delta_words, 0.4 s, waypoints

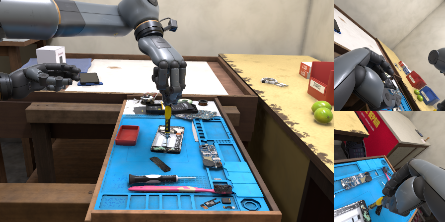R 12 218 653, 2 100 -8, 52 -8 -85, 4, tips 16 35 123, 24 55 125, 6 56 124, -14 43 56. L -231 203 742, 100 6 -5, -6 5 -100, 42, tips 17 -17 124, 26 -76 124, 6 -75 124, -13 -41 66. Camera 353, 1 36 93, 100 -3 0

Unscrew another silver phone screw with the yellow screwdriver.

R down 5 near 1 tipaway 0 close 4t501507498i500496499m500495498r500500500 L near 1t500500500i500500500m500500500r500500500
